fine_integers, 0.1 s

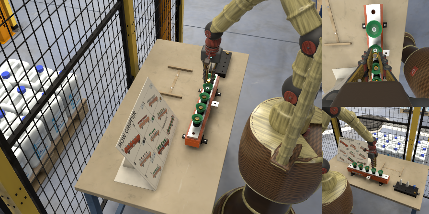R 469 -85 1008, 1 -1 -100, -94 -33 -1, 16. Base. Camera -142 1054 2136, 44 -54 -72, -79 -61 -2
46862,-8512,100786,25651,-18130,155,1559,0,0,0

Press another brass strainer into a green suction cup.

46949,-8466,99449,25661,-18131,159,767,0,3,0
